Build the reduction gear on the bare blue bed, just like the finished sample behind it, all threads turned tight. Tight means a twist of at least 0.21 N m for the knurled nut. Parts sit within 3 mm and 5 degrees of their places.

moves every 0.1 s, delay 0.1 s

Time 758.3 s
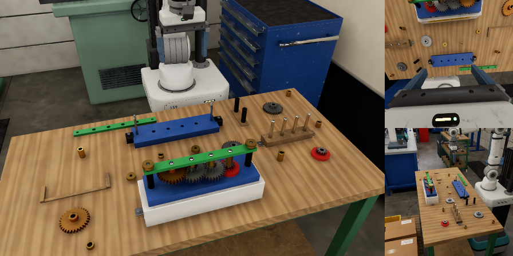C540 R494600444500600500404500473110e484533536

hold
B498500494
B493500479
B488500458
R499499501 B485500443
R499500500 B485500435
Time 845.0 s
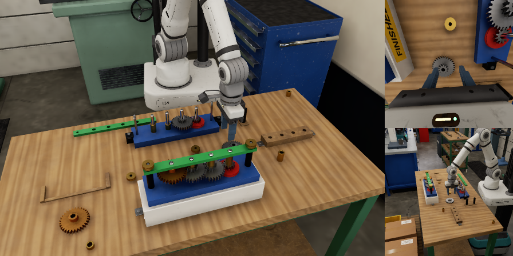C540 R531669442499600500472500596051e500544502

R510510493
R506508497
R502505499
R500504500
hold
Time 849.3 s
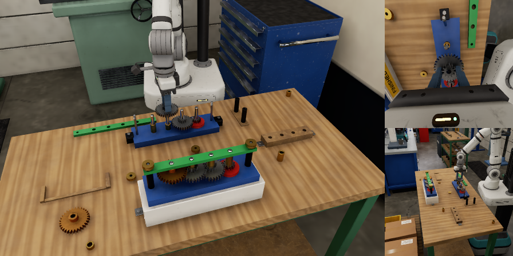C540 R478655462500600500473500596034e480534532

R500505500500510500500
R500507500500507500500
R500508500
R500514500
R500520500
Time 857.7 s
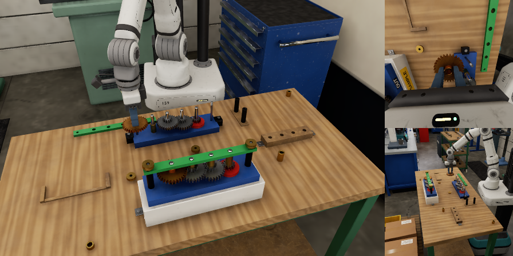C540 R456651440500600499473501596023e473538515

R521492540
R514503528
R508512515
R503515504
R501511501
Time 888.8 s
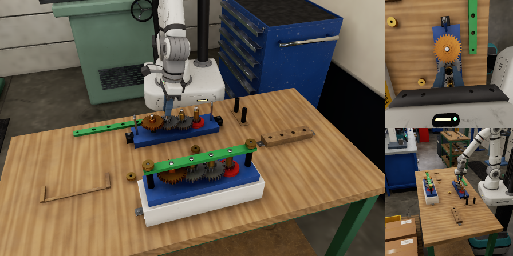C540 R478661462482598495473500596019e481535528

R500505500
R500505500
R500505500
R500505500
R500505500
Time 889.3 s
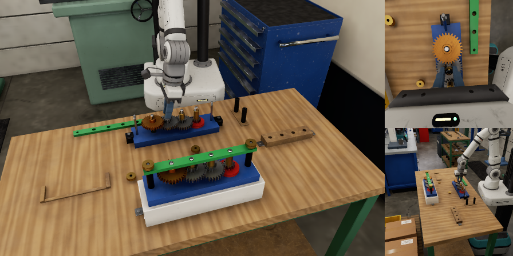C540 R478664462482598495473500596019e482535526

R500504500
R500502500
hold
hold
R500500500500500500514
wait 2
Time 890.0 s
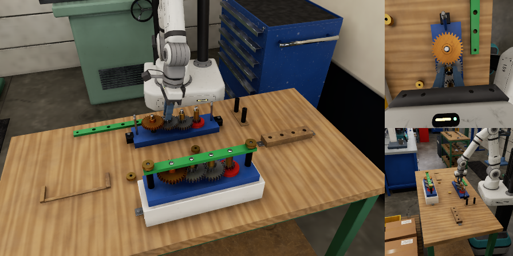C540 R478665462482598495473500596019e482535524

hold
hold
hold
R500494500
R500483500
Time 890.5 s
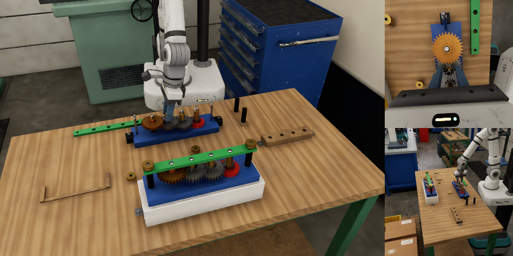C540 R478665462482598495473500596033e482535524

R505471503
R513463507
R526468512500500499500
R539484519501500497500
R548499523502500496500
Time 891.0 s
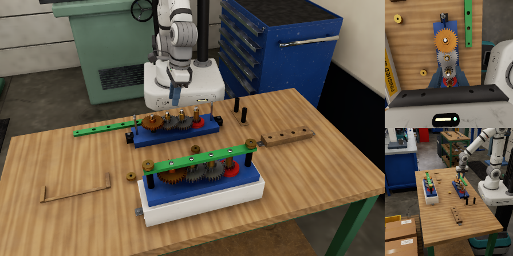C540 R486650466483598494473501596033e481534539

R551506524502500495500
R552508525502500495500
R552508525502500495500
R552508525502500494500
R551508525501500494500
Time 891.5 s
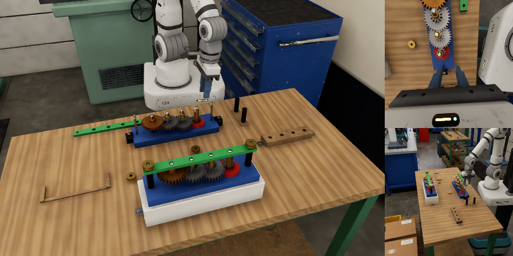C540 R514652479491600497473500596033e481534541

R551509525501500494500
R552509525502500495500
R547511522502500496500
R537513518501500497500
R523514511501501497500
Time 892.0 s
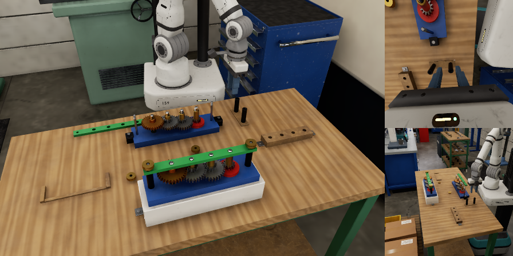C540 R540657491498600499473500596033e488534536

R510514505
R502512501
R500508500
R500504500
hold
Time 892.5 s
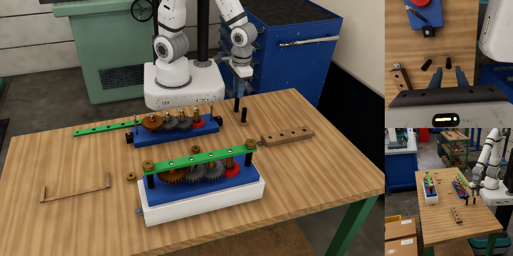C540 R544663494500600500474500596033e494535532

hold
R500511500
R500521500
R500524499
R500520500500500500467
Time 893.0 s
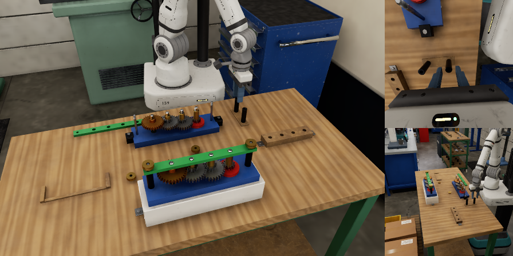C540 R544669493500600500474500596033e498536529

R500513500
R500507500
R499503500
hold
hold
hold
